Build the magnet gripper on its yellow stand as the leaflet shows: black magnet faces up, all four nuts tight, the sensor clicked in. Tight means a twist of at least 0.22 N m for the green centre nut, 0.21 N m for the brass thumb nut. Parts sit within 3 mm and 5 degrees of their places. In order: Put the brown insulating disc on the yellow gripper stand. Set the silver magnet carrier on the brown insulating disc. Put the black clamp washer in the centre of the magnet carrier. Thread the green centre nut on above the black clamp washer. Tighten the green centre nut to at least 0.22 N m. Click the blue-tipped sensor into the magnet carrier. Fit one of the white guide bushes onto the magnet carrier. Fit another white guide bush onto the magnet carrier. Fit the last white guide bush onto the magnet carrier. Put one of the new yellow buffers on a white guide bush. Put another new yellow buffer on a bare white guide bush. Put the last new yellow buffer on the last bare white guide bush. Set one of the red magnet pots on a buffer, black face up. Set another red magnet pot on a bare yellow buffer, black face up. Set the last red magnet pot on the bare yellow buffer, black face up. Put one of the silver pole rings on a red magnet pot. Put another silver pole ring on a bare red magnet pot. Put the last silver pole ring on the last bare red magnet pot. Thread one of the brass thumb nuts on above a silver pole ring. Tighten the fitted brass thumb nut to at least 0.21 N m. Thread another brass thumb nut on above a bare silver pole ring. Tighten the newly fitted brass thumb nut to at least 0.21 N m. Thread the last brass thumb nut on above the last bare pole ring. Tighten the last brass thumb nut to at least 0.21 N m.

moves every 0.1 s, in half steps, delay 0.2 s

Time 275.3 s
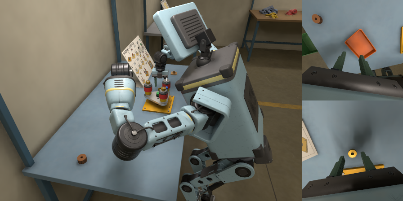C533 R511683572500600500599500485050e576607609 L466643438500600500568500573040e479614367

R502518501
hold
R500500500
R501500498500500500468
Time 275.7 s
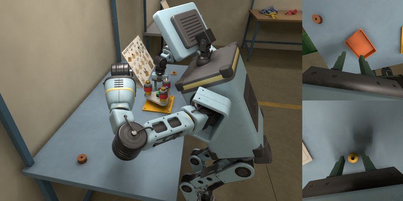C533 R511689573500600500598500482050e574610609 L466643438500600500568500573040e479614367

hold
R500500500
hold
hold
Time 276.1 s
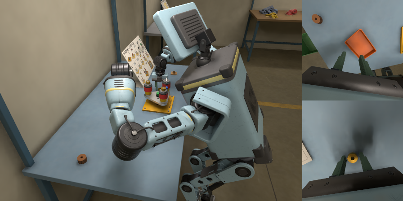C533 R511689572500600500598500482029e574610609 L466643438500600500568500573040e479614367

hold
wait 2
R498472499500494500500
R501444496500486500500
R504424485500476500500e514464496
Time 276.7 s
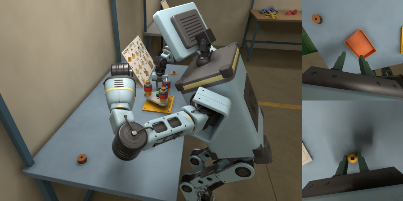C533 R511689572501600500598499482028e574610609 L466643438500600500568500573040e479614367

R506416477500468500500e511460493
R509410466500466500500e508462491
R511412460500466500500
R513414454500464500500e498480493
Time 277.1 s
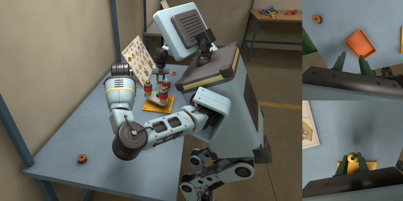C533 R512672569500600500600500502028e577603608 L466643438500600500568500573040e479614367

R513418452500466500500
R515426446498466499500e486484492
R518432440498466499500e479484488
R520442437498466499500e475478483
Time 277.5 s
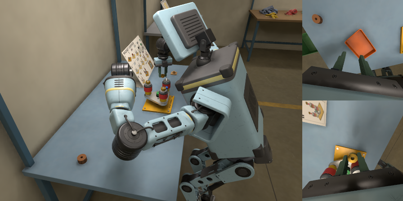C533 R515653558499600500596501527028e577598607 L466643438500600500568500573040e479613367

R518456435500468500500
R515486453500478500500
R507512475500490500500
R502518491
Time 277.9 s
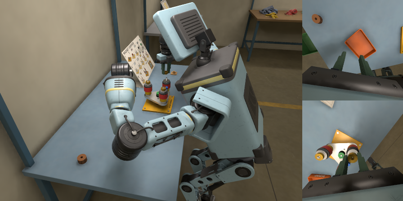C533 R520642544499600500586501551028e571592602 L466643438500600500568500573040e479614367

R501508498498500499500
hold
hold
hold
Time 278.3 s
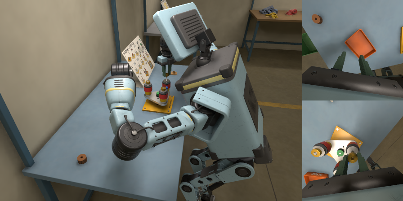C533 R520645543500600499585501552028e570593602 L466643438500600500568500573040e479614367

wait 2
R500510500
R500518500502500501500
R500520500
R498516499
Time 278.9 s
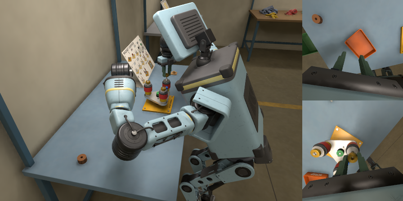C533 R521646543500600500585500552028e570593602 L466643438500600500568500573040e479614367

hold
R500502500
hold
hold
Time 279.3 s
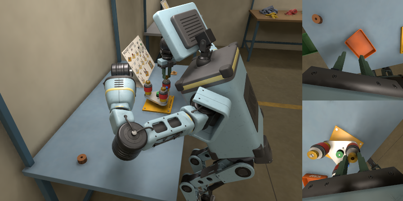C533 R520649543499600500585501552028e569595603 L466643438500600500568500573040e479614367

R500506500
R500510500
R500512500
R500510500500504500500
R500506500500534500500
R500502500500566500500e505486497
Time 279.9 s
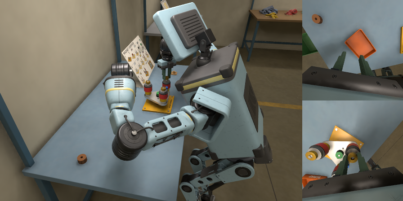C533 R520651543499600500585501552028e569595603 L466643438500600500568500573040e479614367

R500502500499580502500
R500502500500582500500
R500500500500582500500e507482495
R500500500499576502510
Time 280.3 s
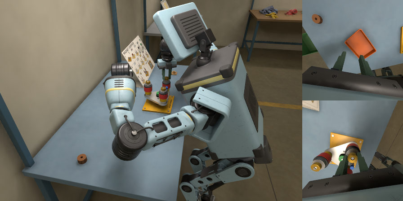C533 R520651543499600500599501514028e569593602 L466643438500600500568500573040e479614367

R500500500500546500508
R500500500500516500500
hold
R500500500500492500500
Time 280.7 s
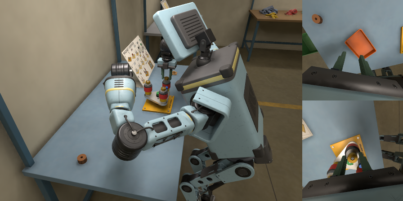C533 R520651543500600500593500464036e570591602 L466643438500600500568500573040e479614367

R500500500500454500500
R498500499500414500500e497514507
R500500500500394500500
R500498500500392500500
